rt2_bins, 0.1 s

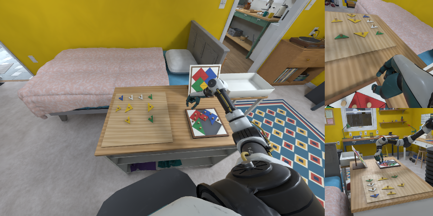R 482 -425 72, -17 30 -94, 91 42 -3, 12, tips 15 28 125, 15 65 125, 6 44 75, -10 40 66, -21 39 60. Base. Camera 99 -38 635, 59 -27 -76, -39 -92 2

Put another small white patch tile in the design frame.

0 145 141 131 124 126 115 224 128 128 128 128 128 128 128 128 128 128 128 128 128 128 128 128 128 128
